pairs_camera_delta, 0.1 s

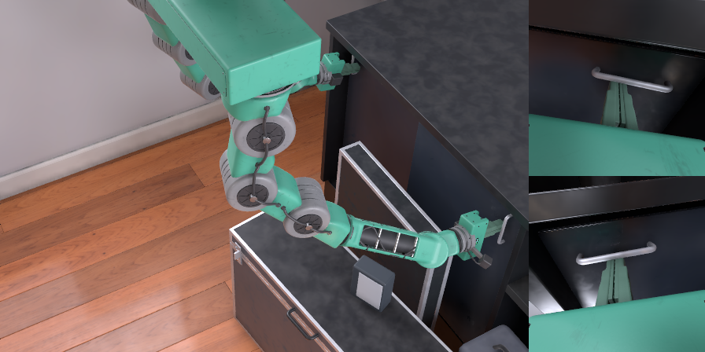R 598 119 2079, 86 -23 45, -8 82 56, 0. L 291 -332 2538, 86 -19 47, 25 -65 -71, 0. Base. Camera 2257, 0 -69 -72

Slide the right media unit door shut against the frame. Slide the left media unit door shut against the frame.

R: position x=+3 y=+5 z=-4 rotation rx=+0.4 ry=+0.2 rz=-0.2 grip=+1 | L: position x=-4 y=-3 z=+5 rotation rx=-0.1 ry=-0.2 rz=-0.1 grip=+1 | base forward=+0 left=+0 turn_left=+0.0
